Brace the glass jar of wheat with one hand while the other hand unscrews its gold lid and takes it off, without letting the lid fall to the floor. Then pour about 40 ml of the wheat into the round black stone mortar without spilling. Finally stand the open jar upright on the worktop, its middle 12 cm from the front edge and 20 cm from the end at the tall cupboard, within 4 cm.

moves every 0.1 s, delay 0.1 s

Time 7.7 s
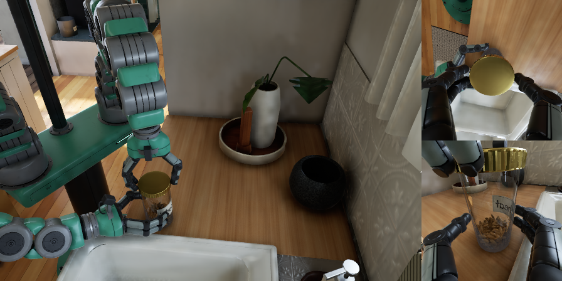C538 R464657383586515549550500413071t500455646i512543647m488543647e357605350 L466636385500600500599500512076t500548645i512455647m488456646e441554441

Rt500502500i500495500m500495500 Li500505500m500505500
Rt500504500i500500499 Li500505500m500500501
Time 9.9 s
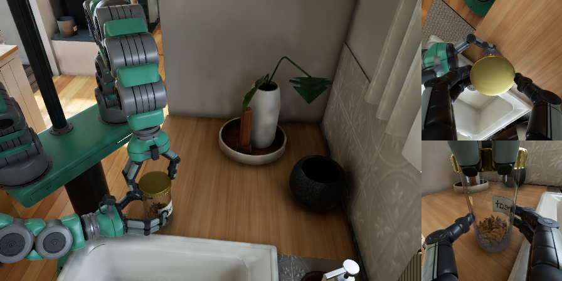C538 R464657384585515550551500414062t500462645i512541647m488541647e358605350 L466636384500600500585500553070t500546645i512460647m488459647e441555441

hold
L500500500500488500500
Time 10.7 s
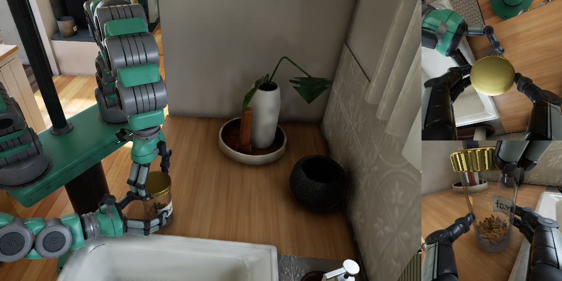C538 R464657384586515549550500413062t500462645i512541647m488541647e357605350 L466636384500600500529500596070t500546645i512460647m488459647e441555441

L500499501501450500500
L500500501500449500500
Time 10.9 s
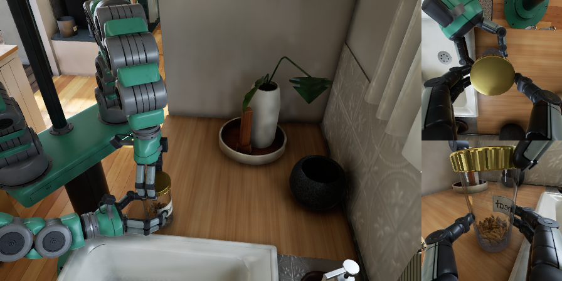C538 R464657384586515549550500413062t500462645i512541647m488541647e357605350 L466635384500600500484500599069t500546645i512460647m488459647e441555441

L499500502500449500500
L499500501501449500500
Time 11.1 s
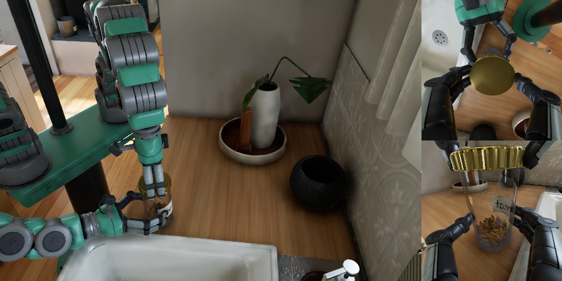C538 R464657384586515549550500413062t500462645i512540647m488541647e357605350 L466635384500600499449501586069t500546645i512459647m488459647e440555442

L499500501501449501500
L499500501501449501500
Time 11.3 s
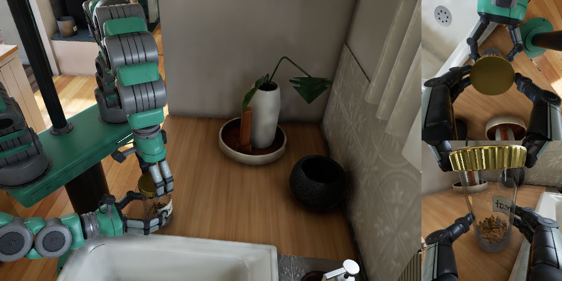C538 R464657384586515549550500413062t500461645i512540647m488540647e357605350 L466635384501600500427501569069t500546645i512459647m488459647e440555441

L499500502501450501500
L499500501501450501500
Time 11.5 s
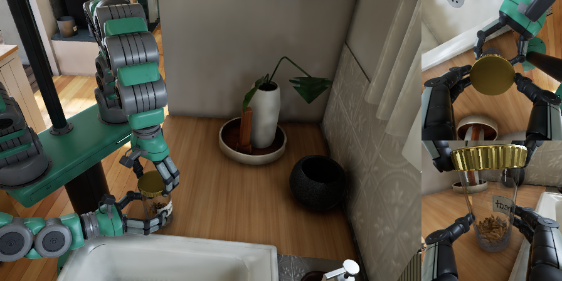C538 R464657384586515549550500413062t500461645i512540647m488540647e357605350 L466635384500600500407501538069t500546645i512459647m488459647e440555441

L499500501501449501500
L498500501501449500500
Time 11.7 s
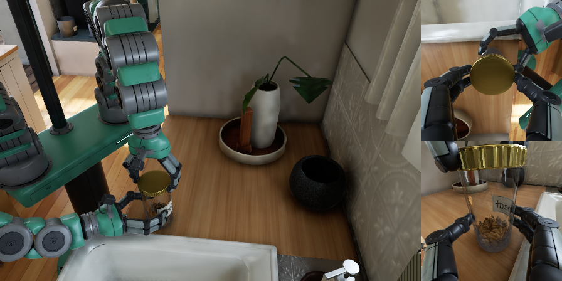C538 R464657384586515549550500413062t500461645i512540647m488540647e357605350 L466635384500600500400500502069t500546645i512459647m488459647e441555441

L498500501500451500500
L498500501500459501500
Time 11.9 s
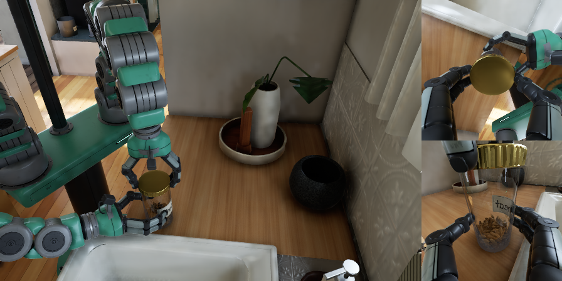C538 R464657384586515549550500413062t500461645i512540647m488540647e357605350 L466635384501600500410501457069t500546645i512459647m488459647e440555441

L499499501500469501500
L499497500500483500500
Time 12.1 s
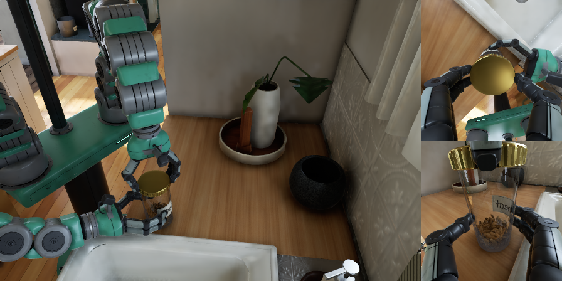C538 R464657384586515549550500413062t500461645i512540647m488540647e357605350 L466635384500600500420500441069t500546645i512459647m488459647e440555441

L499494500
L499495501
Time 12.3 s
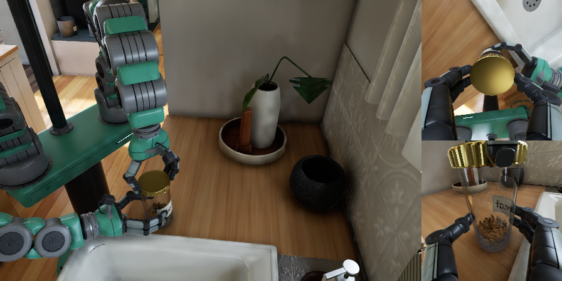C538 R464657383586515549550500413062t500461645i512540647m488540647e357605350 L466634384501600500426500433069t500546645i512460647m488459647e440555442

L499498501501500501500
hold
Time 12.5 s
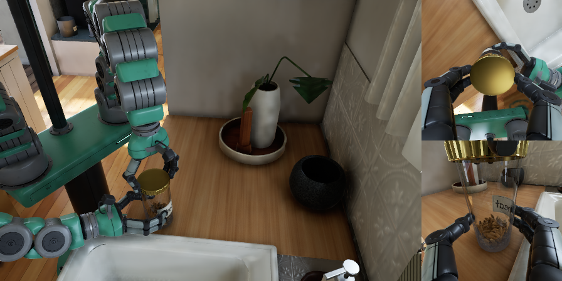C538 R464657384586515549550500413062t500461645i512540647m488540647e357605350 L466633384501600500426500433069t500546645i512460647m488459647e440554442

hold
L500492500
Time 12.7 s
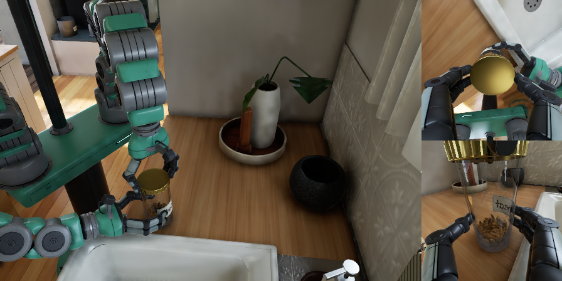C538 R464657384586515549550500413062t500461645i512540647m488540647e357605350 L466633384500600500426500433069t500546645i512460647m488459647e441555441

L500484500
L500476500
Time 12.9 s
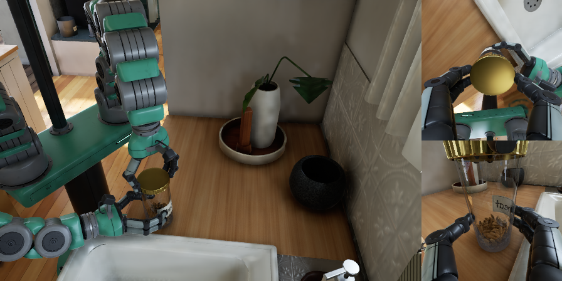C538 R464657383586515549550500413062t500462645i512541647m488540647e357605350 L466631385500600501426500433069t500546645i512460647m488459647e441554442

R501500500 L500474500
R508497498500501500500 L500479500
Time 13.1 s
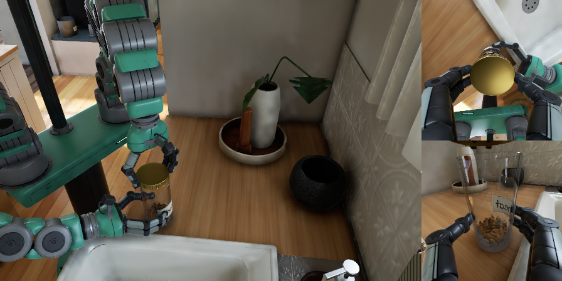C538 R464657383586515549550500413062t500462645i512541647m488540647e357605350 L466626385500600500426500433069t500546645i512460647m488459647e442552442

R518493496 L500485499
R529488493500502500500 L500493501
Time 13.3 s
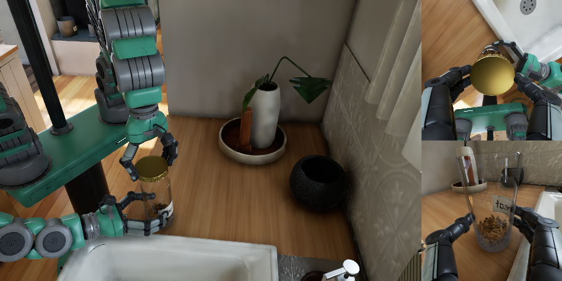C538 R467657383586515548549500413062t500462645i512541647m488540647e360604351 L466621384500600500426500433069t500546645i512460647m488459647e442552442

R537485489500503500500 L500498502500500500500
R542484488500503500500 L500502509
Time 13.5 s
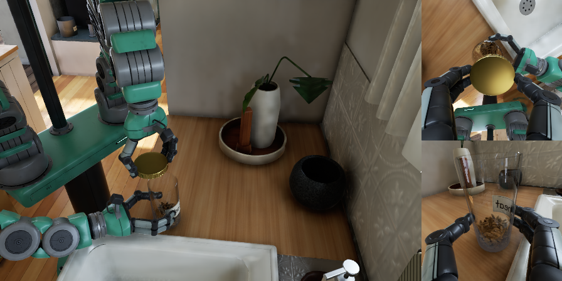C538 R474654381587515548548500412062t500462645i512541647m488540647e367602351 L466620385500600500426500433069t500546645i512460647m488459647e442551443

R543484489500503499500 L500504519
R543484489500504499500 L500505532
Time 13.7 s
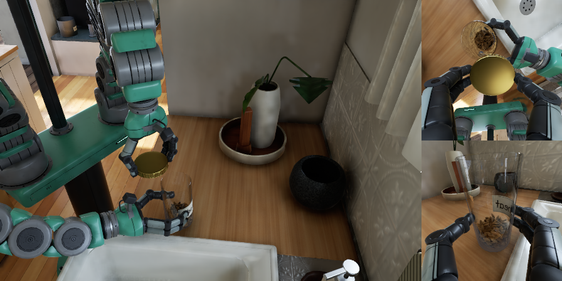C538 R483651378587515547547500412062t500462645i512541647m488540647e375600353 L466621387500600500426500433069t500546645i512460647m488459647e440549446

R543484489500504499500 L500507541
R544485488500504500500e538491509 L500509548
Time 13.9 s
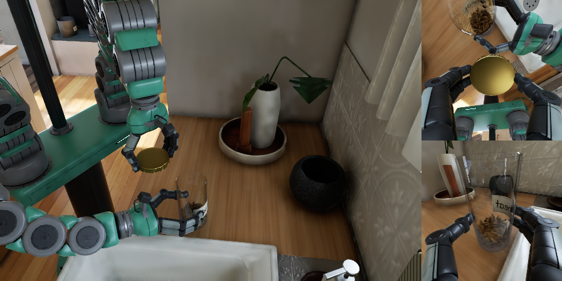C538 R494646375588515545545500411062t500462645i512541647m488540647e383598354 L466623397500600500426500433069t500546645i512460647m488459647e437545453

R544486488500504500500e539492510 L501513549
R544486488500505499500e538496511 L501523543
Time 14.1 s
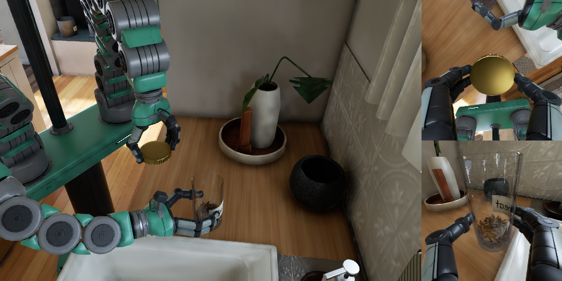C538 R503644372589516543544500410062t500462645i512541647m488540647e392596356 L466626408500600499426500433069t500546645i512460647m488459647e434542461

R545487487500505499500e538499512 L500535535
R545490488500505499500t500535489i500469492m500468491e540500512 L500544520
